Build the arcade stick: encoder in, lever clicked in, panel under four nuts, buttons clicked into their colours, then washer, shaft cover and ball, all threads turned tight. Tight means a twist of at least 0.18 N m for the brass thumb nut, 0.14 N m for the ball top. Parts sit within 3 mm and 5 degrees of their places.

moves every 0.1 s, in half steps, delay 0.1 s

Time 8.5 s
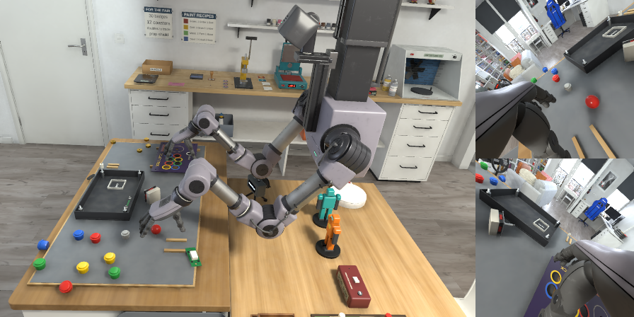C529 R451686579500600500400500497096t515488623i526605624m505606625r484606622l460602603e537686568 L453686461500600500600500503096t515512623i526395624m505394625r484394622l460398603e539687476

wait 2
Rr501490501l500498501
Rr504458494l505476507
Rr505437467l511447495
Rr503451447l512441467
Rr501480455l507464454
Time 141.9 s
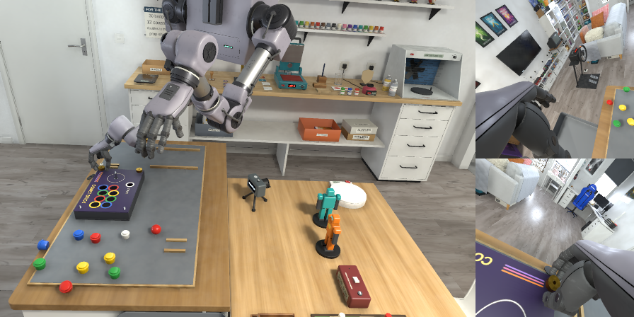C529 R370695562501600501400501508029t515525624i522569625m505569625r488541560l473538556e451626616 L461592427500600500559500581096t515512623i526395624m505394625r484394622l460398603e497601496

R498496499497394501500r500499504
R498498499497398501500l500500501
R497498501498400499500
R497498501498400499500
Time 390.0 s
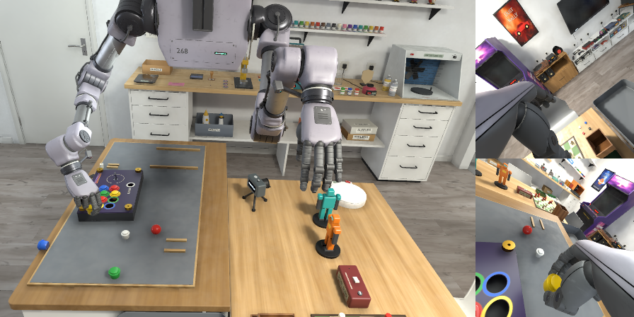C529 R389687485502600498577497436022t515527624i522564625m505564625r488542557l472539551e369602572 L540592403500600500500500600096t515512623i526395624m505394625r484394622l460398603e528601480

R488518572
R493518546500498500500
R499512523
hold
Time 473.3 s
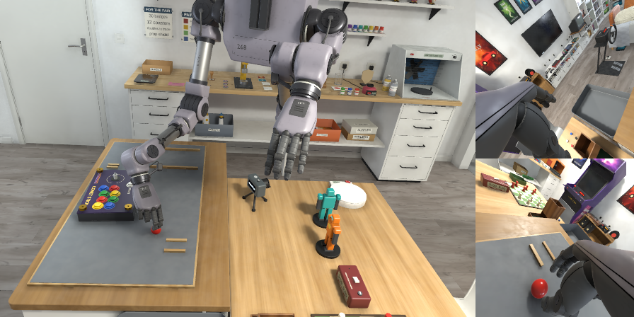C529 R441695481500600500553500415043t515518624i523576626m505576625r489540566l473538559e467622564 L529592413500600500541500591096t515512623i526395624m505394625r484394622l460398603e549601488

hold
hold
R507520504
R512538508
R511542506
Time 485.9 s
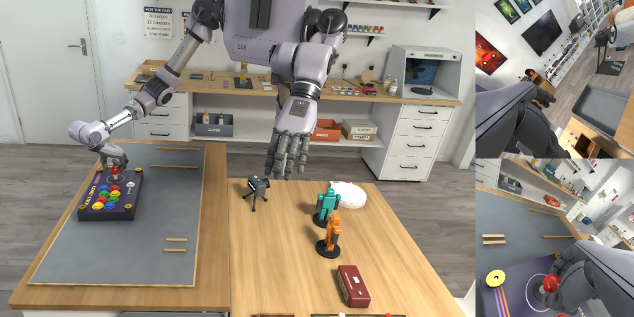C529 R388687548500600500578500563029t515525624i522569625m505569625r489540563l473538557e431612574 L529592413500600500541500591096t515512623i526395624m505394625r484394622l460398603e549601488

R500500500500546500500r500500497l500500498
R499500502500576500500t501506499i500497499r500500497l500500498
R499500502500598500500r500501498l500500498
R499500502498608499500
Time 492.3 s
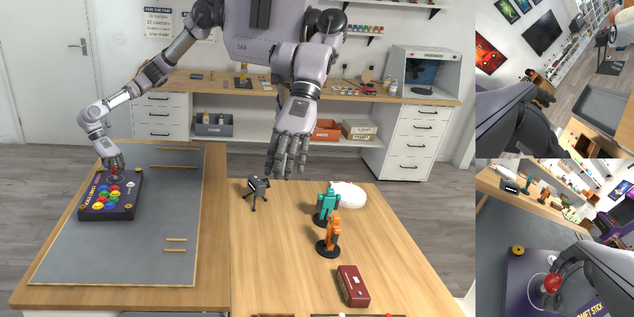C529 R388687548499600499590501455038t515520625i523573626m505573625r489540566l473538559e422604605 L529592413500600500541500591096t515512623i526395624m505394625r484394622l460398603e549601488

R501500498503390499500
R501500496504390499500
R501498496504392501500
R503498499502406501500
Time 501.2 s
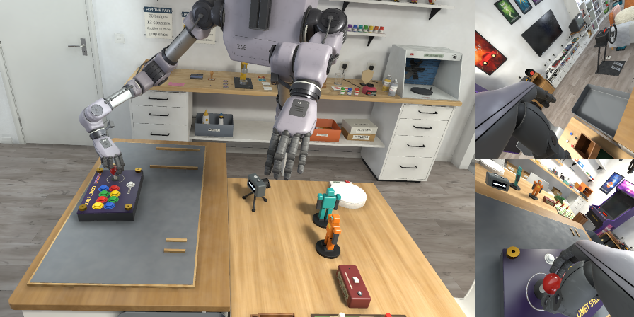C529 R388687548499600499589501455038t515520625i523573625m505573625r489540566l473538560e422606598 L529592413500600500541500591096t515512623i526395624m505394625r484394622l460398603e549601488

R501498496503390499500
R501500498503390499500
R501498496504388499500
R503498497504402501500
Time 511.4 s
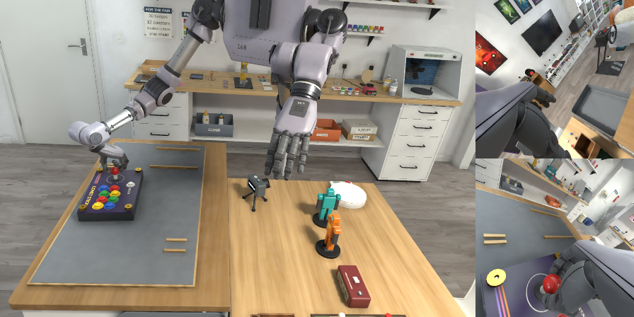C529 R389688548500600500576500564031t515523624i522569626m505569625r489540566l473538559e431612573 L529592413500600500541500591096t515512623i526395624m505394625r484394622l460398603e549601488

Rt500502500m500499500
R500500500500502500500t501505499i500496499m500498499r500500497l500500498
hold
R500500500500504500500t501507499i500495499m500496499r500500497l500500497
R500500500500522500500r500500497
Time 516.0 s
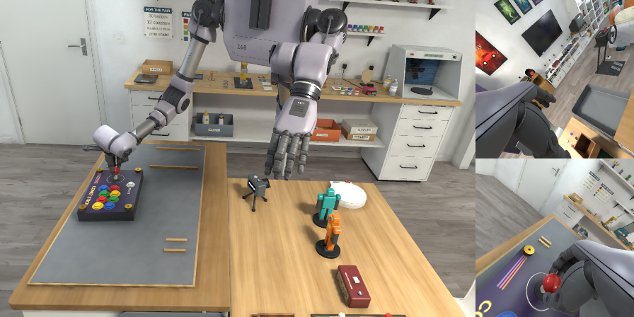C529 R389688548500600500502500600029t514525624i522569625m505568626r489541560l473539555e445620576 L529592413500600500541500591096t515512623i526395624m505394625r484394622l460398603e549601488

R500498500500538500500
hold
hold
Rt502504500i500498500
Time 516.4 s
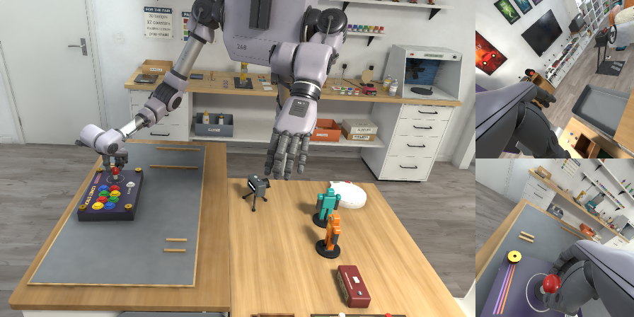C529 R389688548500600500533500594029t515524624i522568625m505569626r489541560l473539555e440617573 L529592413500600500541500591096t515512623i526395624m505394625r484394622l460398603e549601488

Rt501502500i500499500m500499500
Rt499500500i500500499m500501500
R500500500500492500500t499499500i500501500
R500500500500458500500t500499500m500501500
R500502500500420500500t500498500i500501500m500501500
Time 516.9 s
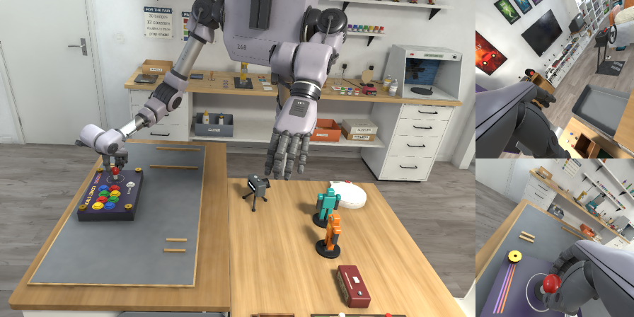C529 R388688548500600500526500596032t514523625i523570625m505570626r489541560l473539555e442618574 L529591413500600500541500591096t515512623i526395624m505394625r484394622l460398603e549601488

R503502499500404500500t500497500i500502500m500502500
R502500501500400500500t500497500i500503500m500503500
R502500501499400502500t500499500r500500502l500499502
R502502501499398502500m500502499r500499504l500499503
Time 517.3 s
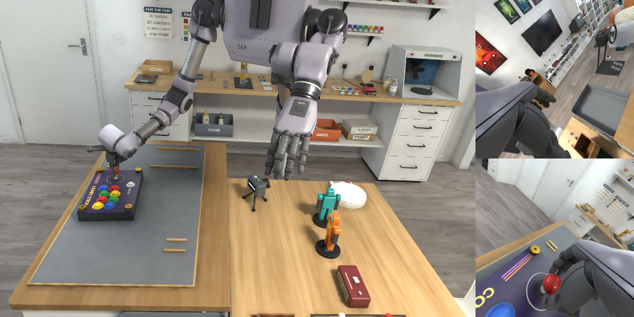C529 R388688547501600500457501590037t514520624i523572626m505573626r489541560l473539555e454623587 L529591413500600500541500591096t515512623i526395624m505394625r484394622l460398603e549601488

R502502501499400502500t501500500m500500499r500499504l500499503
R500500500499398502500r500500503
R499500502499398502500r500500502l500500501
R499498502500400500500l500500501
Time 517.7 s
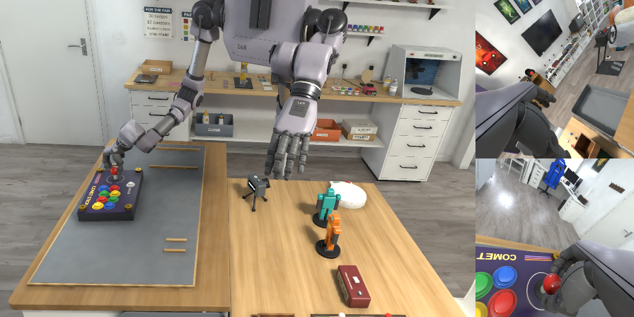C529 R389688547500600501407500536038t515521624i523573626m505573625r489540565l473538559e460623606 L529592413500600500541500591096t515512623i526395624m505394625r484394622l460398603e549601488

R501498503498398499500
R502500501498398499500
R502500501498398499500
R500498500496400499500
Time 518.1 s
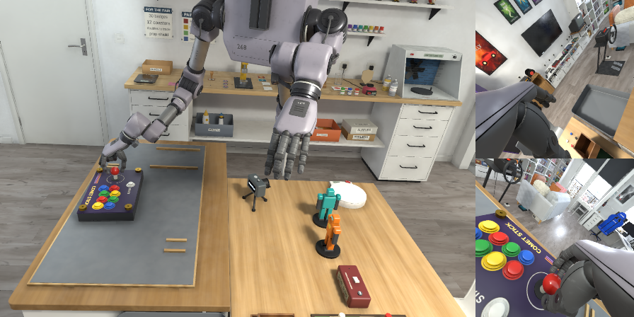C529 R389688548500600501407501462037t515521624i523573626m505573625r489540566l473538559e454615624 L529592413500600500541500591096t515512623i526395624m505394625r484394622l460398603e549601488

R497498501496406499500
R497498501498414499500
R498498499498438499500
R498498499498472499500
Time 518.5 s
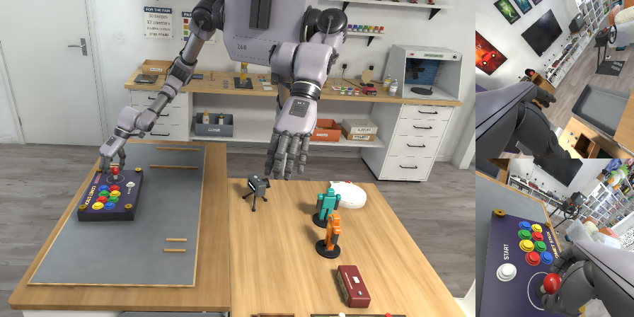C529 R389688548500600501451500413037t515521624i523573626m505573625r489540566l473538559e442606630 L529592413500600500541500591096t515512623i526395624m505394625r484394622l460398603e549601488

hold
hold
Rt500501500i500499500
Rt500504500i500495500m500496500
R502498501500502500500t500505500i499494500m500495500
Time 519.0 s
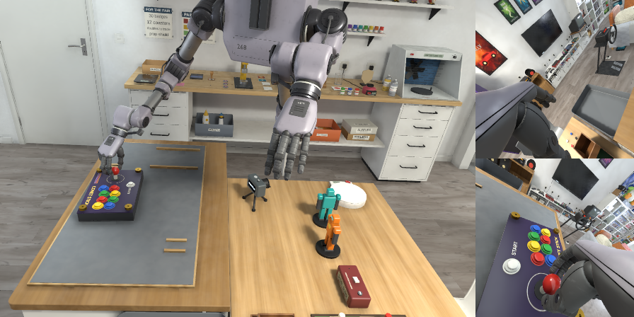C529 R389688548500600500457500410037t515521624i523573626m505573625r489540566l473538559e440605631 L529592413500600500541500591096t515512623i526395624m505394625r484394622l460398603e549601488

Rt500505500i499494500m500495500
Rt500505500i500499500m500495500
R500502500500502500500t502519495i499489497m500491497r500500499l500500499
Rt504536485i498479493m500484493r500500497l500500497
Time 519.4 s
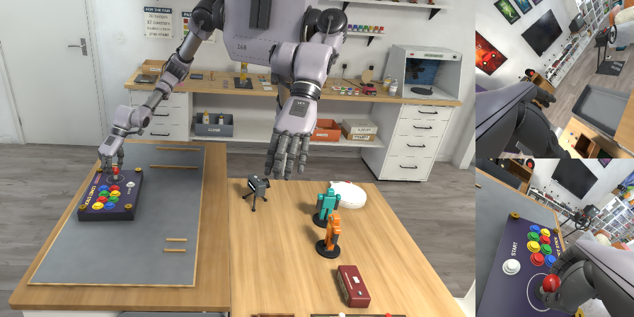C529 R389687548500600500456500410029t515524625i522569626m505569626r489540566l473538559e441605631 L529592413500600500541500591096t515512623i526395624m505394625r484394622l460398603e549601488

R502504501t504533486i498481493m500485493
R500504500500502500500t503527490i499484495m500488495r500500497l500500498
R500504500500510500500t503526491r500500497l500500498
R502504501500516500500t504528490m500488495l500500498
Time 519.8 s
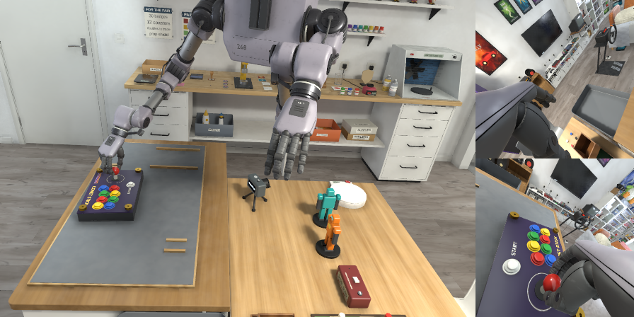C529 R389688548500600500454500411026t515526624i522567625m505567625r489540562l473538556e442606631 L529592413500600500541500591096t515512623i526395624m505394625r484394622l460398603e549601488

R502504501500518500500t504529489r500500497l500500498
R499504502500518500500t505528490l500501498
R499504502500520500500t506526492i499486496m500488496r500501497l500501498
R499504502500520500500t506524492m500489496l500501498
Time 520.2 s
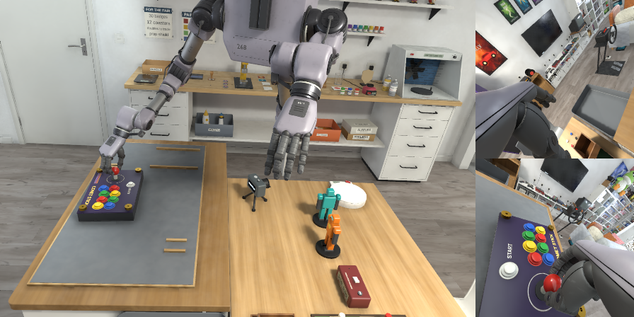C529 R389688548500600500443500418026t513527624i522567625m505568625r489540559l473538554e445608630 L529592413500600500541500591096t515512623i526395624m505394625r484394622l460398603e549601488

R499504502500520500500i499487496l500501498
R499504502500520500500t506523493m500490496r500501499
R499504502500520500500l500501499
R499504502500520500500t506524492m500489496r500501499
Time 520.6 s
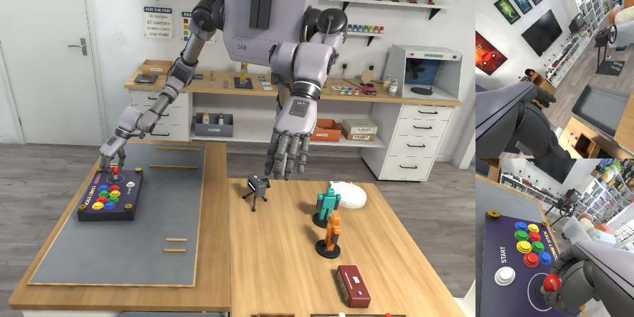C529 R389688548500600500432500427026t513526624i522568625m505568625r488542557l472539551e448610629 L529592413500600500541500591096t515512623i526395624m505394625r484394622l460398603e549601488

R499504502500520500500t507525492i499486496r500501499
R499504502500520500500t507527490i499485495m500488495
R499504502502520501500t508530489i499484495m500486495
R499504502502520501500
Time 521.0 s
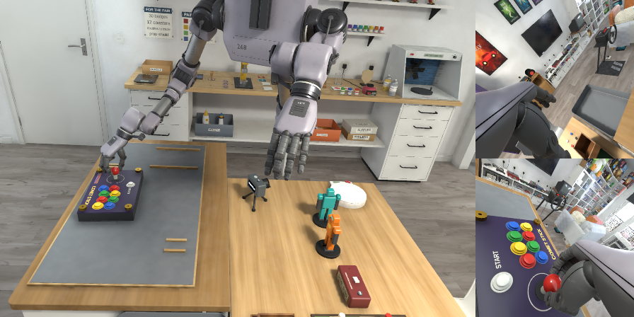C529 R389688547500600499423500436026t513526624i522567625m505568625r488543556l472540551e450612627 L529592413500600500541500591096t515512623i526395624m505394625r484394622l460398603e549601488

Rt508531488i499483495m500486494
R499504502500506500500
Rt509530489i499484495m500486495
Rm500487495
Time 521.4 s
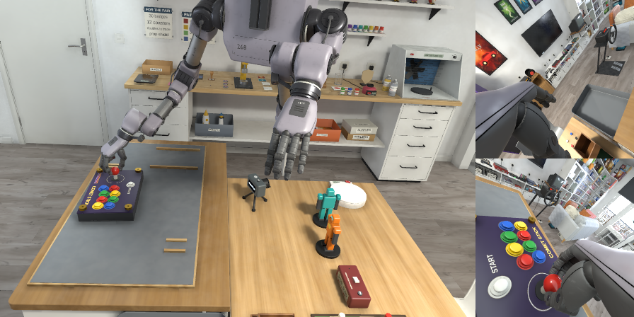C529 R389688547500600500419500441026t513527624i522567625m505568624r488543556l472540551e451613626 L529592413500600500541500591096t515512623i526395624m505394625r484394622l460398603e549601488

R499504502500504500500t509528490i499485495
R501504503500510500500t508527491i499486496m500488496
R501504503500518500500t509526491m500489496
R499504502500524500500
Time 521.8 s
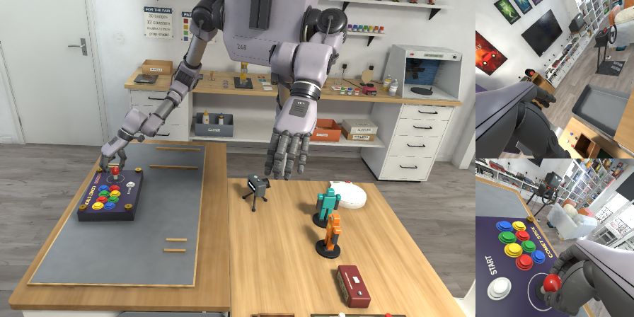C529 R389688547500600500416500446026t512526624i522568625m505568625r488543556l472540551e453614626 L529591413500600500541500591096t515512623i526395624m505394625r484394622l460398603e549601488

R499504502500522500500t510525492
R499504502500516500500t511524492i499486496
hold
R502502501
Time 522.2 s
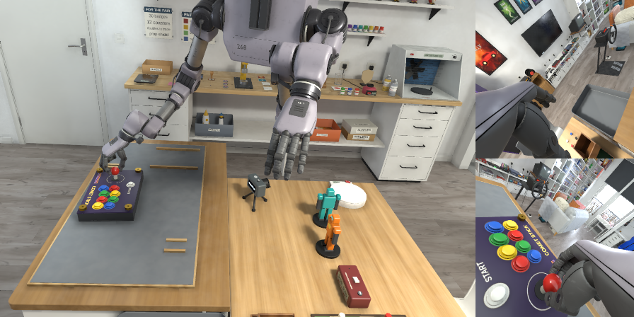C529 R389688548500600500411500455026t513526624i522568625m505568625r488543556l472540551e454615624 L529592413500600500541500591096t515512623i526395624m505394625r484394622l460398603e549601488

Rt511526491i499485496
Rt509521494i499488497m500491497
Rt503507499i500496499m500497499
Rt500499500i500500499m500501500
Ri500501500
Rt500499500
R500502500i500501500m500501500
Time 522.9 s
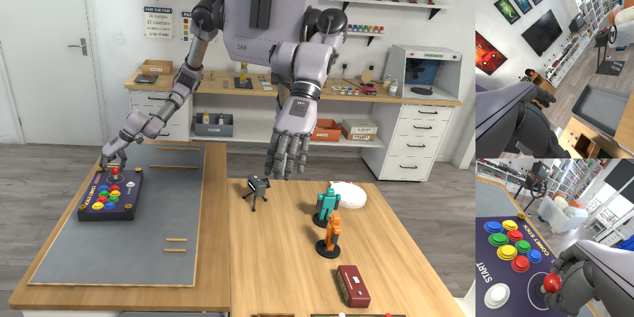C529 R389688548500600500410500456031t512524624i523570626m505570625r488543556l472540551e454615624 L529592413500600500541500591096t515512623i526395624m505394625r484394622l460398603e549601488

R500498500t501497500i500502500m500502500
R500480500t501493500i501506500m500507500r500499503l500499502
R500458500t502493500r500498506l501498505
R500432500r500497507l501498506
R500414500m500501500r500499506l500499505
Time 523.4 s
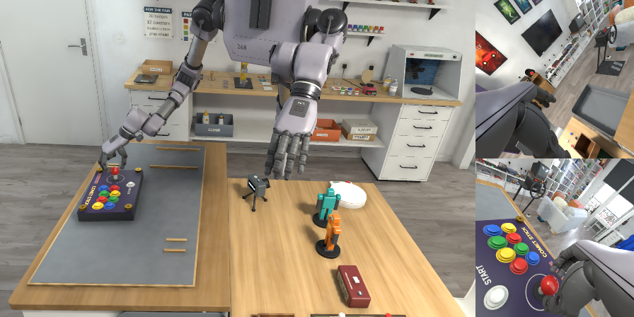C529 R389684548500600500410500456042t513519624i523575626m505576625r488541559l473539553e453613626 L529591413500600500541500591096t515512623i526395624m505394625r484394622l460398603e549601488

R498424499t501500500m500499500r500500504l500500503
R500446500l500500502
R500472500
R500492500r500500501
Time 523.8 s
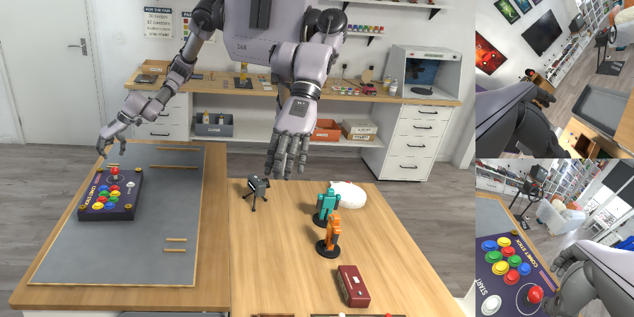C529 R389668548500600499410499456044t515517624i523576626m505576625r489540565l473538559e445606633 L529591413500600500541500591096t515512623i526395624m505394625r484394622l460398603e549601488

hold
hold
hold
hold
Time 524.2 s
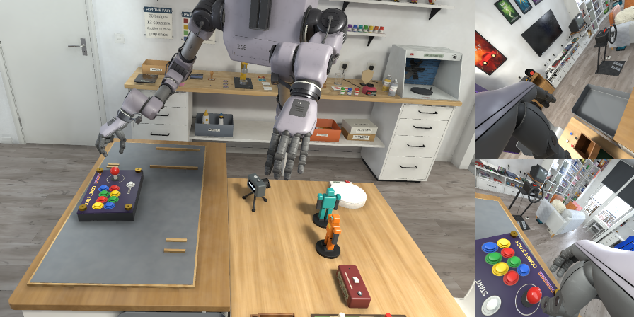C529 R389667548500600500410500456044t515517624i523576626m505576625r489540566l473538559e444605634 L529591413500600500541500591096t515512623i526395624m505394625r484394622l460398603e549601488

hold
hold
hold
hold
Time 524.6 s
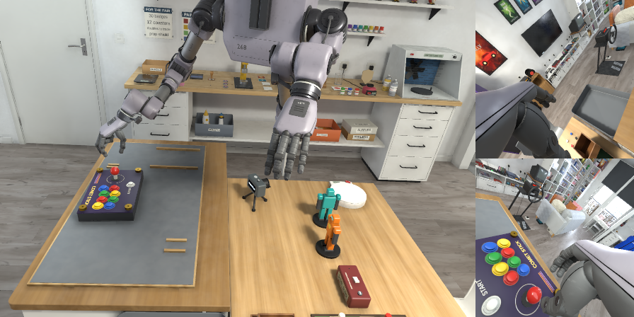C529 R389667548500600500410500456044t515517624i523576626m505576625r489540566l473538559e444605634 L529592413500600500541500591096t515512623i526395624m505394625r484394622l460398603e549601488

hold
hold
hold
hold
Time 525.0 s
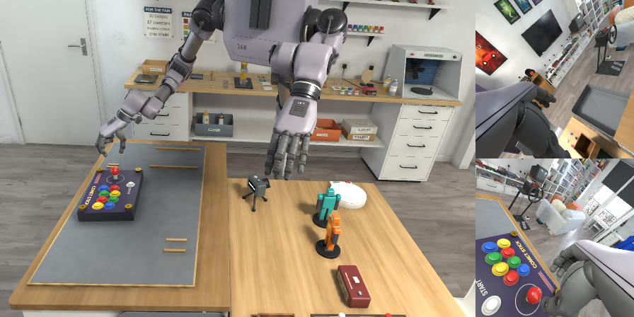C529 R389667548500600500410500456044t515517624i523576626m505576625r489540566l473538559e444605633 L529592413500600500541500591096t515512623i526395624m505394625r484394622l460398603e549601488

done
